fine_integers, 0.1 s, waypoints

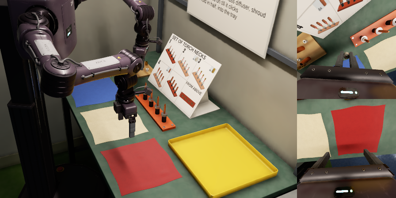R 400 -243 161, 0 0 -100, 49 -87 0, 110. L 410 266 160, 0 1 -100, -10 -100 -1, 17. Base. Camera 550 -1287 970, -5 84 -54, 100 8 3
40016,-24307,16105,-30406,-7890,-18,11000,40997,26567,15969,-31320,1559,22,1724,0,0,0

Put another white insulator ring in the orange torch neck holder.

40005,-24317,16098,-30403,-7889,-17,11000,43790,20658,15715,-31406,1675,80,1450,62,19,-5
